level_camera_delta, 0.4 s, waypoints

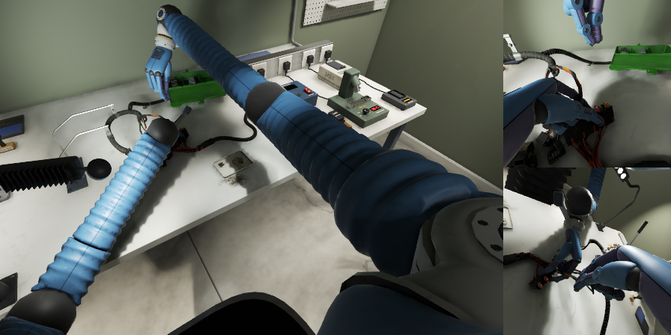R -297 466 809, -7 100 -1, -37 -4 -93, 0, tips 19 42 143, 21 53 144, 0 34 79, -11 32 69. L -268 600 747, 27 79 55, 85 7 -52, 1, tips 22 -36 145, 14 -65 142, 7 -38 68, -10 -36 58. Camera 638, 0 72 70, 100 0 0

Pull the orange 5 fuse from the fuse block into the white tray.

R510530490500500500500t497485498i501502499m499500500r500499500 L502508500500500500499t497459489i508553471m501501499r500500500
